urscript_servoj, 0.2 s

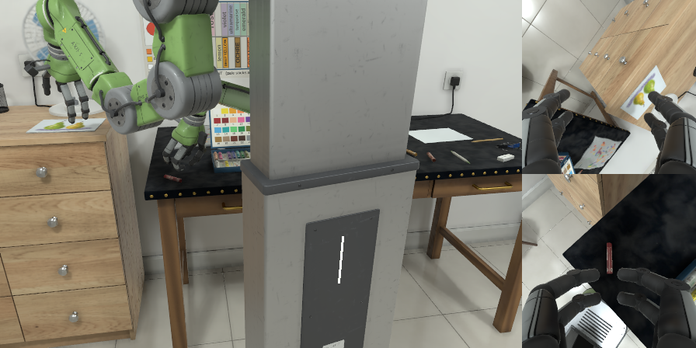R joints -45 -15 64 52 25 -94 127, 447 150 60, 30 22 -93, 59 -81 0, 22, tips 18 -19 130, 18 19 130, -18 19 131, -18 -19 131. L joints 30 -2 59 75 58 -135 -129, 541 430 244, 43 11 -90, 79 43 44, 112, tips 18 64 147, 18 -64 147, -18 -64 147, -18 64 147. Torso joints 686. Base. Camera -681 342 506, 86 -33 -39, -36 -93 0
servoj([-0.7869, -0.2698, 1.1121, 0.9098, 0.4345, -1.6422, 2.2164]) # right
rq_move(211) # right
set_thumb([0.018, -0.019, 0.130]) # right
set_index([0.018, 0.019, 0.130]) # right
set_middle([-0.018, 0.019, 0.131]) # right
set_ring([-0.018, -0.019, 0.131]) # right
servoj([0.5246, -0.0311, 1.0211, 1.3175, 1.0070, -2.3591, -2.2534]) # left
rq_move(28) # left
set_thumb([0.018, 0.064, 0.147]) # left
set_index([0.018, -0.064, 0.147]) # left
set_middle([-0.018, -0.064, 0.147]) # left
set_ring([-0.018, 0.064, 0.147]) # left
set_torso([0.686])
set_base([0.000, 0.000, 0.0000])

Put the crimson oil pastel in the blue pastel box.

servoj([-0.7847, -0.2330, 1.0521, 0.9034, 0.3805, -1.5337, 2.1834]) # right
set_index([0.018, 0.019, 0.131]) # right
servoj([0.5247, -0.0296, 1.0199, 1.3164, 1.0065, -2.3583, -2.2541]) # left
rq_move(29) # left
set_base([0.000, 0.000, 0.0003])
